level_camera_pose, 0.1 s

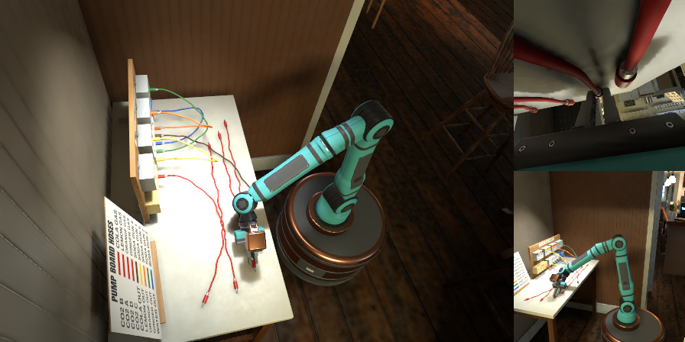R 135 1213 456, 20 57 -80, 97 0 25, 13. Camera 1229, 10 81 58, 99 -12 0
R534803364520557420597500525013

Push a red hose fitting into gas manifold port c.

R534795364518557420597500522000
